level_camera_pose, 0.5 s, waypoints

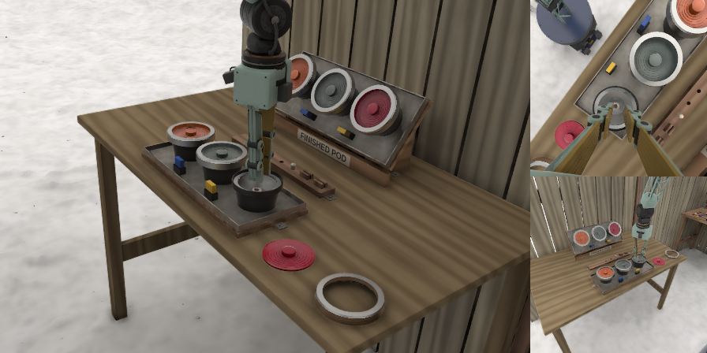R 15 576 1149, 1 100 0, 41 0 91, 27. Base. Camera 679, 2 46 89, 100 -5 0
R504644537501600500541500591027 B500500500

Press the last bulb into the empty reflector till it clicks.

R514641557499600500509500600023
